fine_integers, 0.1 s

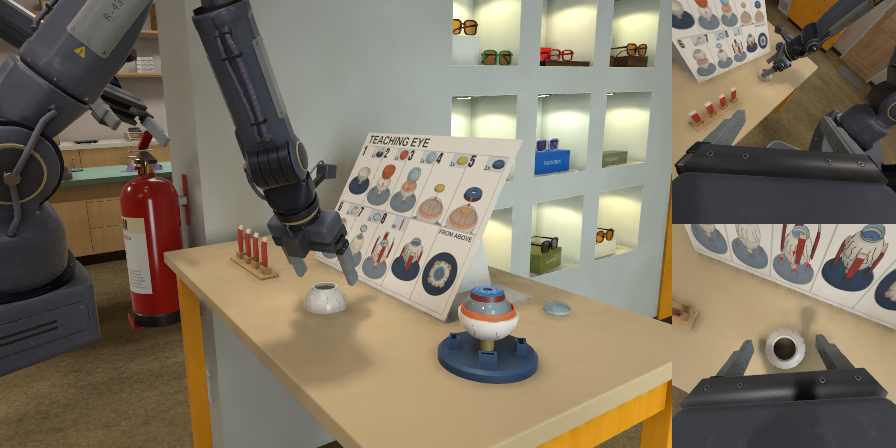R 468 -321 838, 49 7 -87, 13 -99 0, 90. L 370 31 1072, 1 -82 -57, -92 -23 31, 110. Base. Camera -157 -869 1103, 75 63 -22, 63 -77 -3
46842,-32066,83756,-29953,-1953,-7970,8986,36975,3102,107168,18829,-12392,6674,11000,0,0,0

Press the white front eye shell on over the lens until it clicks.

46890,-32005,81671,-29959,-1927,-7974,8986,37038,3110,107138,18821,-12382,6673,11000,4,3,0
